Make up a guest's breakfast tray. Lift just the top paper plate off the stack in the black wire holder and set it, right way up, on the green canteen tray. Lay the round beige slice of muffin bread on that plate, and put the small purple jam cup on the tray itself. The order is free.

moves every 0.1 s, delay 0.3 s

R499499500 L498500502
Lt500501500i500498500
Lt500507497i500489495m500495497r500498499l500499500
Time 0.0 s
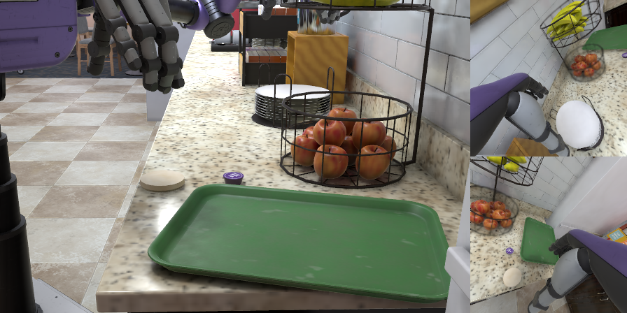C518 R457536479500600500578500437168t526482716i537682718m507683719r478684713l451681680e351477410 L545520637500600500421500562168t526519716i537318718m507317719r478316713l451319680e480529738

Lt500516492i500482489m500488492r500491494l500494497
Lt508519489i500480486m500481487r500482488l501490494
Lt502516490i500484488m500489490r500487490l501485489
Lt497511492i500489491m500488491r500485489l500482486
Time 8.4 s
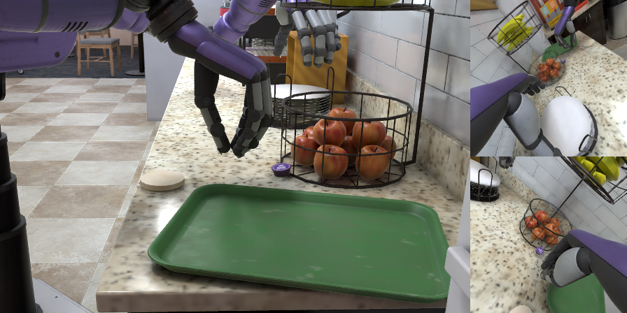C518 R502573497503600501600497500019t526559718i537604720m507605719r478602712l452609691e369504420 L544551629501600498471502596168t525543701i537294701m507293702r478292696l451297664e476554731

R504502504504516498500i500514499m500519501r500520500l501516500e508508508
R504501504504516497500m500512501l501510499
R504501503503516498500
R504501502504515498500
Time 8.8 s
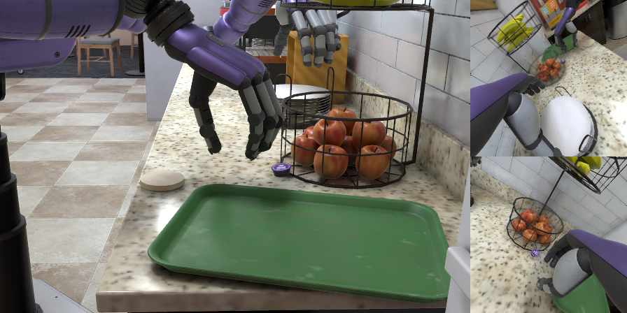C518 R504574498508599507597494477066t526535718i537627719m507627719r478627713l451632692e370507421 L544551629501600499471502596168t525543701i537294701m507293702r478292696l451297664e476554731

R504501503504515498500
R503502503504515498500
R504501504504515498500e513508514
R504501504504516498500e513508515
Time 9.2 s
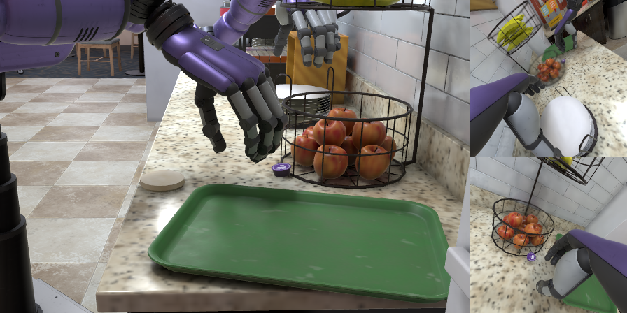C518 R507574499515598512588492453071t526533718i537630719m507630719r478631713l452635691e374510425 L544551629501600499471502596168t525543701i537294701m507293702r478292696l451297664e476554731

R504501504503516498500e513508515
R504501504503515498500
R504502504504515498500
R504501504504516498500
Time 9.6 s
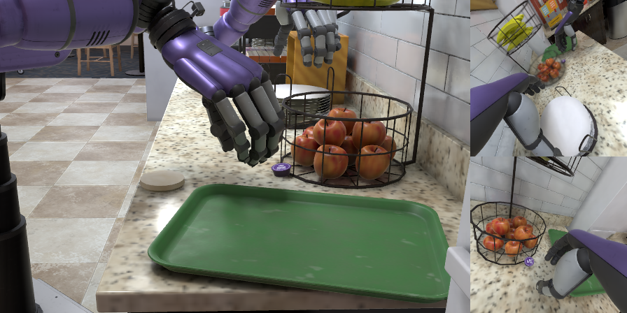C518 R510575500523596514571493430071t526533718i537630719m507630719r478631713l452635691e378513430 L544551629501600499471502596168t525543701i537294701m507293702r478292696l451297664e476554731

R503502504504516498500
R504502504504515498500
R504502504504515498500e513509520
R503502504503515498500e512507519
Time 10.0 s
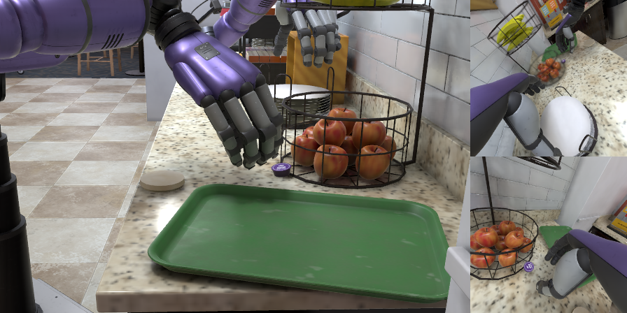C518 R512576501530594515551497414071t526533718i537630719m507630719r478631713l452635691e383517436 L544551629501600499471502596168t525543701i537294701m507293702r478292696l451297664e476554731

R501500503501509499500
R500500502500502500500
hold
hold
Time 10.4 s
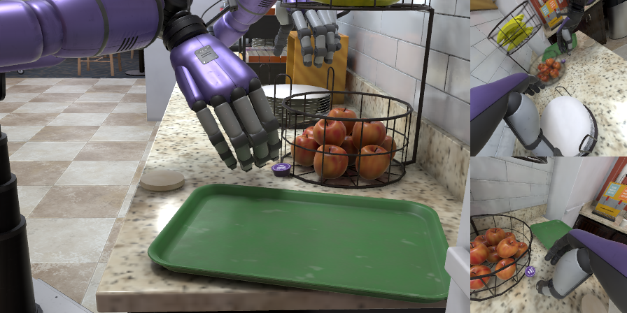C518 R514577503535593514536500407071t526533718i537630719m507630719r478631713l452635691e388519443 L544551629501600499471502596168t525543701i537294701m507293702r478292696l451297664e476554731

hold
Rt500495501i499508502m500493496r500498500
Rt500479502i496520503m501470478r500479492l501490499
Rt500465501i493538501m502448443r502453463l507458484
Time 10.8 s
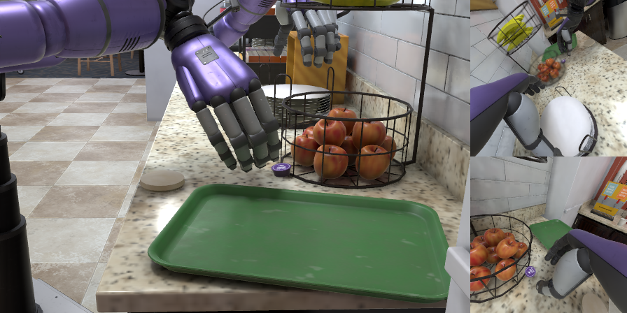C518 R514576502535593514536500407071t526533718i537630719m507630719r478631713l452635691e388519443 L544551629501600498471502596168t525543701i537294701m507293702r478292696l451297664e476554731

Rt501461499i492537498m503457427r504442421l512433447
Ri494525497m503479438r503464424l508449426
Rt500482496i496514496m502495473r501489446l503479434
R499499501i499507498m501499490r501500479l501498470
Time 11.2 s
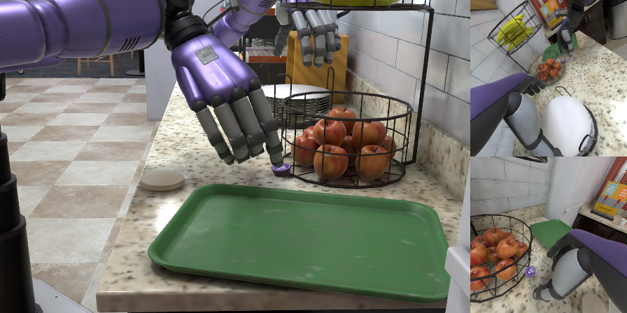C518 R514576502535593514536500407098t526499720i530668721m509579664r480581672l460589672e388519443 L544551629501600498471502596168t525543701i537294701m507293702r478292696l451297664e476554731

Rm500500495r501500491l501500494
Rl501500497
Rr500501498l501500497
Rl501500497
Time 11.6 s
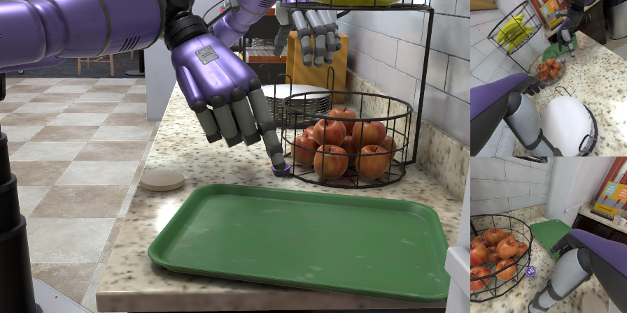C518 R514576502535593514536500407121t526482716i527681718m511575633r483570618l463567610e388519443 L544551629501600498471502596168t525543701i537294701m507293702r478292696l451297664e476554731

Rl500501497
Rl500501498
Rl500501498
hold
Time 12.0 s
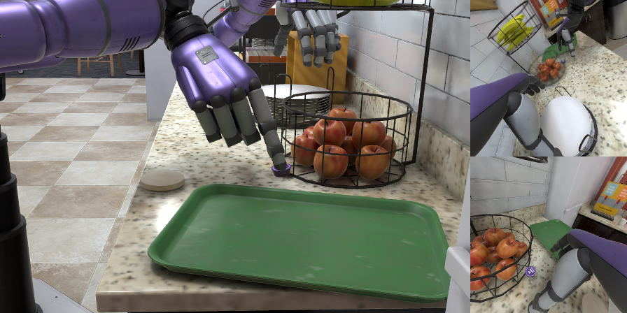C518 R514576502535593514536500407122t526481716i527682717m511576630r483570616l463567606e388519443 L544551629501600498471502596168t525543701i537294701m507293702r478292696l451297664e476554731

hold
hold
hold
hold
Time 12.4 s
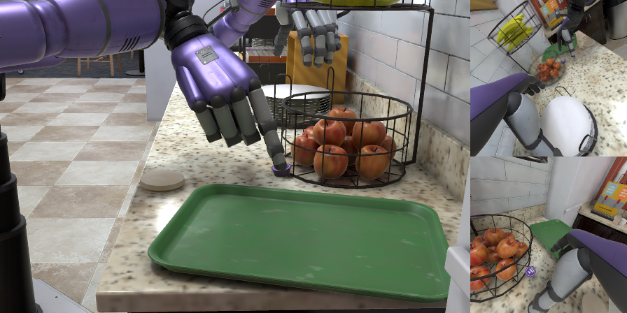C518 R514576502535593514536500407122t526481716i527682717m511576630r483571616l463568605e388519443 L544551629501600498471502596168t525543701i537294701m507293702r478292696l451297664e476554731

hold
hold
hold
hold
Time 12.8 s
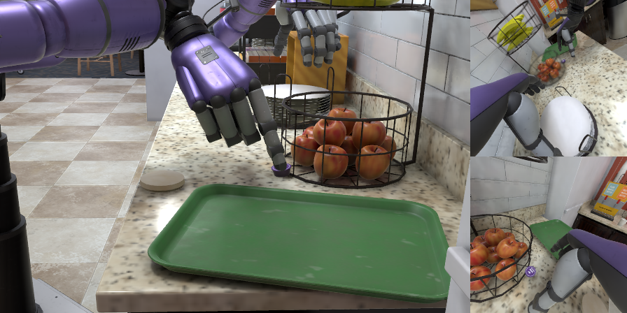C518 R514576502535593514536500407122t526481716i527682717m511576630r483571616l463568605e388519443 L544551629501600498471502596168t525543701i537294701m507293702r478292696l451297664e476554731

hold
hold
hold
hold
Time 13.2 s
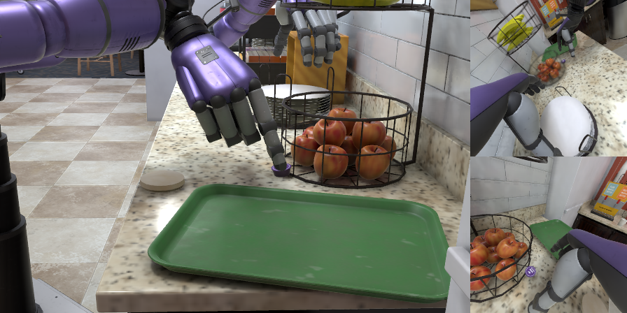C518 R514576502535593514536500407122t526481716i527682717m511576630r483571616l463568605e388519443 L544551629501600498471502596168t525543701i537294701m507293702r478292696l451297664e476554731

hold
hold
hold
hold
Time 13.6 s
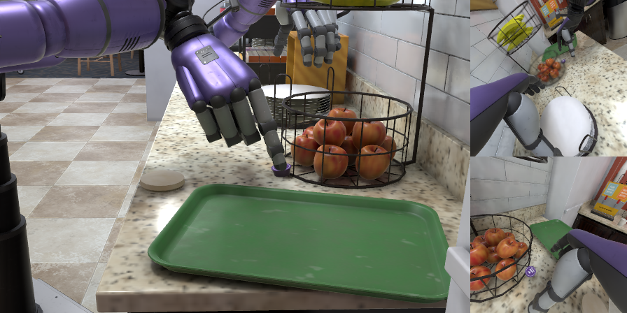C518 R514576502535593514536500407122t526481716i527682717m511576630r483571616l463568605e388519443 L544551629501600498471502596168t525543701i537294701m507293702r478292696l451297664e476554731

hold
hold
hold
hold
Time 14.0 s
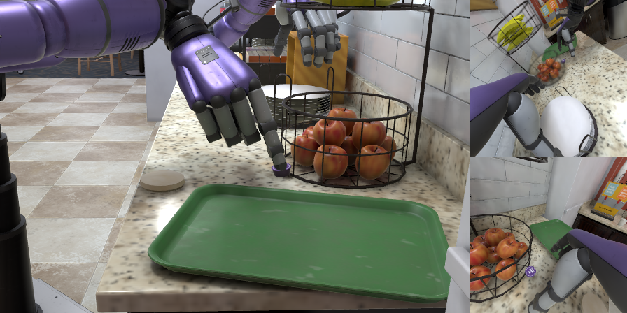C518 R514576502535593514536500407122t526481716i527682717m511576630r483571616l463568605e388519443 L544551629501600498471502596168t525543701i537294701m507293702r478292696l451297664e476554731

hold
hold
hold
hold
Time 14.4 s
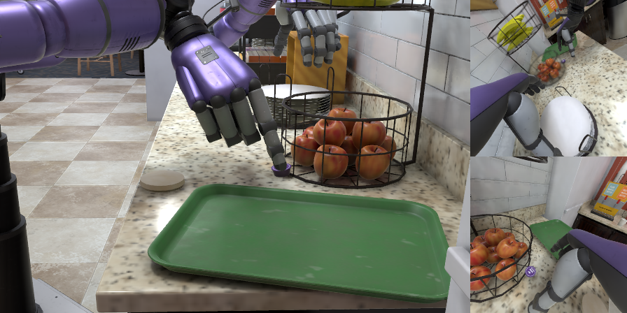C518 R514576502535593514536500407122t526481716i527682717m511576630r483571616l463568605e388519443 L544551629501600498471502596168t525543701i537294701m507293702r478292696l451297664e476554731

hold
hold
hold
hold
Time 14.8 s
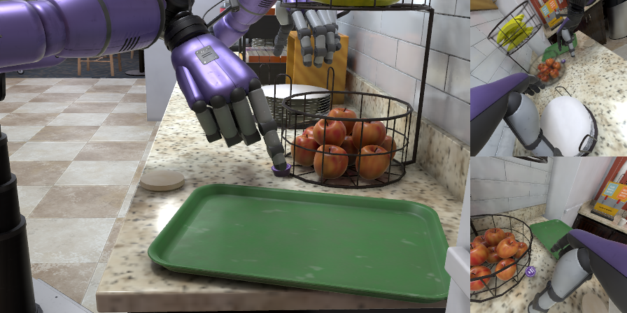C518 R514576502535593514536500407122t526481716i527682717m511576630r483571616l463568605e388519443 L544551629501600498471502596168t525543701i537294701m507293702r478292696l451297664e476554731

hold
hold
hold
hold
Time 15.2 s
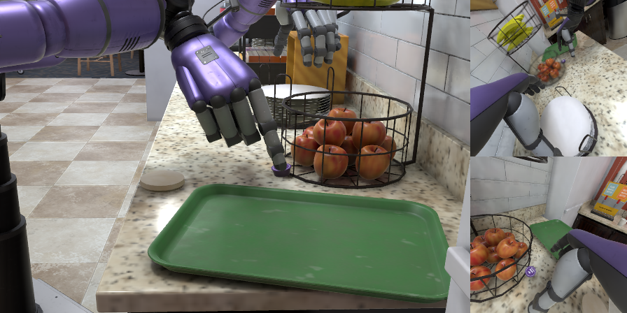C518 R514576502535593514536500407122t526481716i527682717m511576630r483571616l463568605e388519443 L544551629501600498471502596168t525543701i537294701m507293702r478292696l451297664e476554731

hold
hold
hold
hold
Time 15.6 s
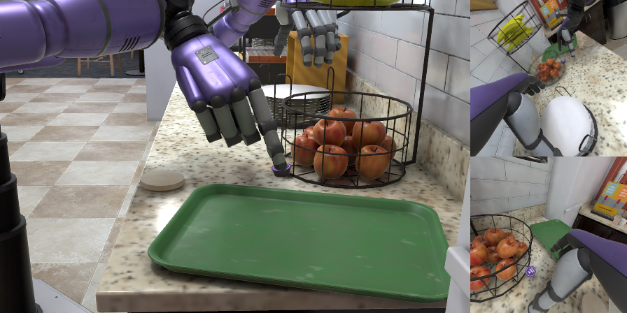C518 R514576502535593514536500407122t526481716i527682717m511576630r483571616l463568605e388519443 L544551629501600498471502596168t525543701i537294701m507293702r478292696l451297664e476554731

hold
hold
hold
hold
